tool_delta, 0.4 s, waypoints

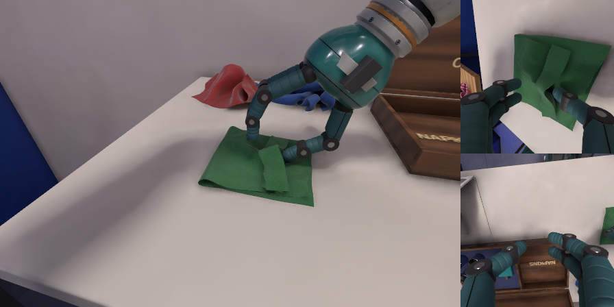R 325 -5 130, 0 100 0, -96 0 30, 30, tips 0 -24 146, 12 23 146, -12 23 147. L 60 152 255, -57 82 9, 81 57 -13, 44, tips 0 31 146, 12 -30 147, -12 -30 147. Base. Head 14 34. Camera 195, 0 57 82, 100 0 0

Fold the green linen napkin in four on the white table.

R500500500500500500501t500500500i500500500m500500500 L500498499t500500500i500499500m500499500 B500500500 E500499
